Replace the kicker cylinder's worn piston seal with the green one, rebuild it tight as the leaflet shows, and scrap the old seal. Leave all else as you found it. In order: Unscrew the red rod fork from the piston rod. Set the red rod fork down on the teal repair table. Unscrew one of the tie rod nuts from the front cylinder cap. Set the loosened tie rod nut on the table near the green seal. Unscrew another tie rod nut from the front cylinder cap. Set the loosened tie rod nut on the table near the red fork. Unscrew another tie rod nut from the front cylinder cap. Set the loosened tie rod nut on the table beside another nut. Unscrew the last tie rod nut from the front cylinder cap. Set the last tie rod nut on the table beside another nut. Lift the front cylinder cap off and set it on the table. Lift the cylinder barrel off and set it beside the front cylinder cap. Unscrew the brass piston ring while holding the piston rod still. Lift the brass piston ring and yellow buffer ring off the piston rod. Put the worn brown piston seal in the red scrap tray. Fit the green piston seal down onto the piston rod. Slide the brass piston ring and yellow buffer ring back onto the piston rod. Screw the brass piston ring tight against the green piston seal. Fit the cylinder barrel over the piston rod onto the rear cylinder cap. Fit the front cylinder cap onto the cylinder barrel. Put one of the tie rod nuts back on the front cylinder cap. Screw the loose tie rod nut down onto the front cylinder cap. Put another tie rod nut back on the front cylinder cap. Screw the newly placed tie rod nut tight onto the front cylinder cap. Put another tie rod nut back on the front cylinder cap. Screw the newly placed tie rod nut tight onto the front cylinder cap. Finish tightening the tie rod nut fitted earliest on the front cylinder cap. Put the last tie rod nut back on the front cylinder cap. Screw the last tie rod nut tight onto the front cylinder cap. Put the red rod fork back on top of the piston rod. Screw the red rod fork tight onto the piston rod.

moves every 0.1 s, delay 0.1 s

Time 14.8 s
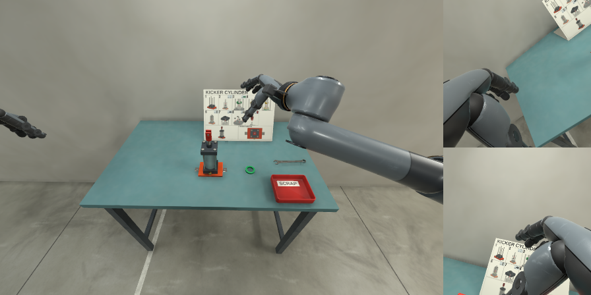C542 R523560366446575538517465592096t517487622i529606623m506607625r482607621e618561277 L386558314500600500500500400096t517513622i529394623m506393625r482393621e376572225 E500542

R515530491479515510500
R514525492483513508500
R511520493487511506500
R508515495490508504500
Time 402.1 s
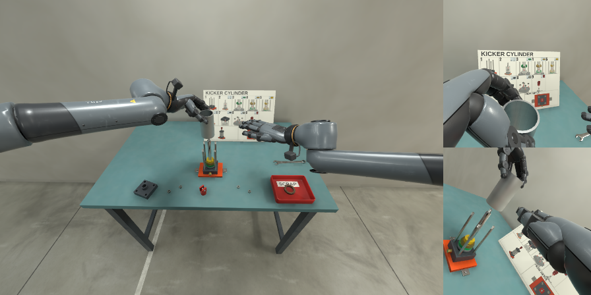C542 R536598362478594527441465573029t558603574i533642596m506653601r478644597e620535270 L486577383570571499499500400049t518486623i527421625m506420624r486457556e395535288 E500542

Lt502476496
hold
L501503499
L503509496501500500500
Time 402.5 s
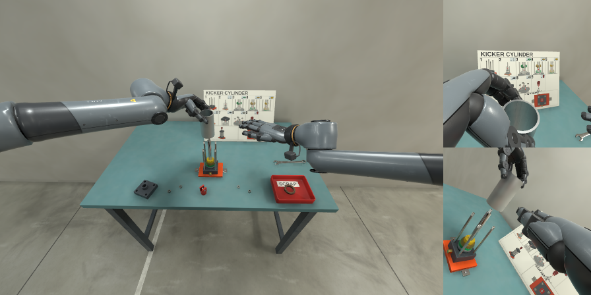C542 R536598362478594527441465573029t558603574i533642596m506653601r478644597e620535270 L486578383570571500499500400049t517486623i526421625m506420624r486457556e395535288 E500542

L504517495
L502525497
L501530499500500500500
L500531500
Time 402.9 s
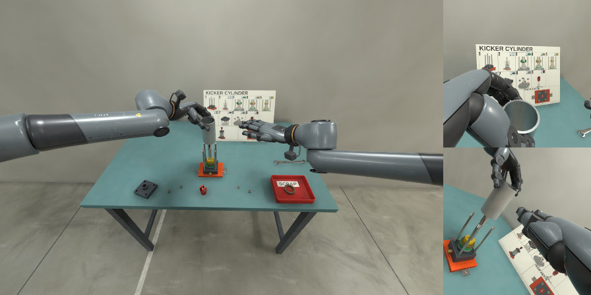C542 R536598362478594527441465573029t558603574i533642596m506653601r478644597e620535270 L487588382570571500499501400049t517486623i526421625m506420624r486457556e395540289 E500542

L500531500
L500531499
L500531499e501518503
L500531499
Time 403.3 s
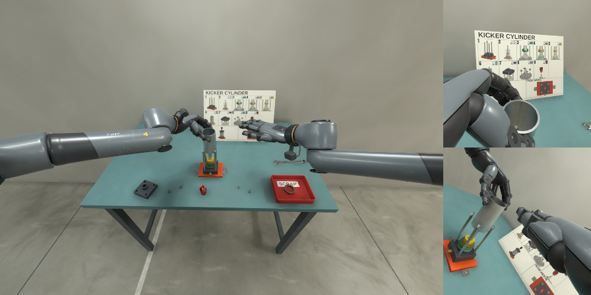C542 R536599362478594527441465573029t558603574i533642596m506653601r478644597e620535270 L487602383570571500499501400049t517486623i526421625m506420624r486457556e395549291 E500542

L501528499
L500522500500500500500
L500514500
hold
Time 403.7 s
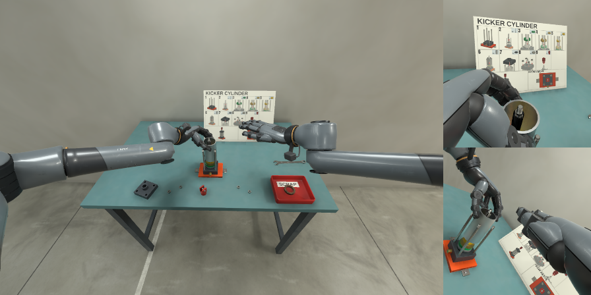C542 R536599362478594527441465573029t558603574i533642596m506653601r478644597e620535270 L487612383570572500499501400049t517486623i526421625m506420624r486457556e396556291 E500542

L500501499
hold
hold
L499503501
L499508502
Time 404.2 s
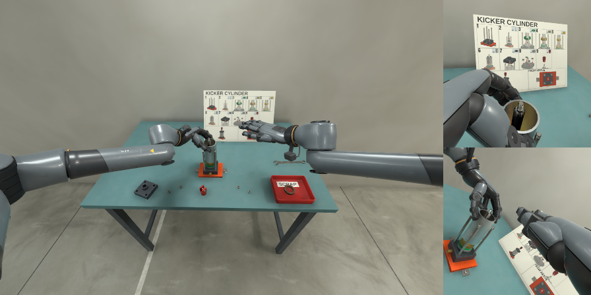C542 R536599362478594527441465573029t558603574i533642596m506653601r478644597e620535270 L487612383570572500499501400049t517486623i526421625m506420624r486457556e396557291 E500542

L499510502
L498510502499500501500t501475495
L499508502
L501505502
